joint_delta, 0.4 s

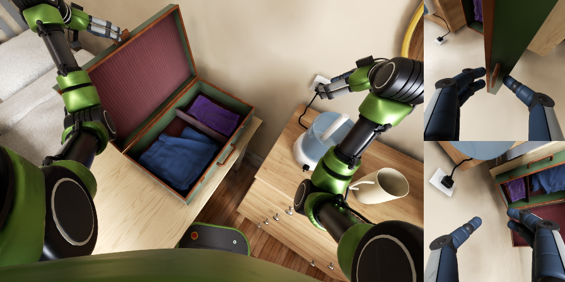R joints 14 22 135 2 -101 -135, 572 -274 483, 46 37 -81, -70 71 -7, 42, tips 0 -30 145, 12 29 146, -12 29 146. L joints 31 47 86 15 -101 -117, 698 437 485, 41 -61 -68, 39 79 -47, 28, tips 0 23 145, 12 -22 147, -12 -22 146. Torso joints 752. Base. Head 8 62. Camera 99 10 938, 46 7 -88, 14 -99 0

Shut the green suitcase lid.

R500500498500501500501t500500500i500500500m500500500 L493496495495511503501t500500500i500500500m500500500 B500500500
